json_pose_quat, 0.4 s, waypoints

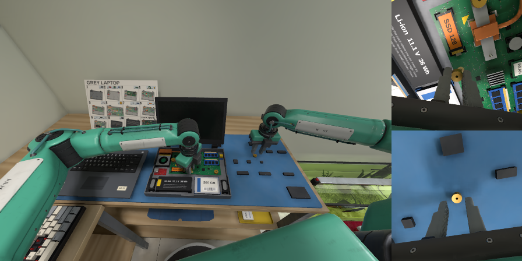R 466 -402 846, 0 0 -100, -26 -97 0, 27. L 444 -68 848, -1 0 -100, 72 -70 -1, 17. Base. Camera 137 -22 1341, 73 -17 -66, -23 -97 0
{"right": {"position": [0.466, -0.402, 0.846], "rotation": [0.002, -0.991, 0.130, -0.002], "gripper": 0.027}, "left": {"position": [0.444, -0.068, 0.848], "rotation": [0.001, -0.921, -0.389, 0.007], "gripper": 0.017}, "base": [0.000, 0.000, 0.000]}

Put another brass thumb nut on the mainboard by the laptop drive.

{"right": {"position": [0.466, -0.401, 0.846], "rotation": [0.003, -0.991, 0.132, -0.001]}, "left": {"position": [0.444, -0.072, 0.844], "rotation": [-0.002, -0.922, -0.387, 0.006], "gripper": 0.000}}
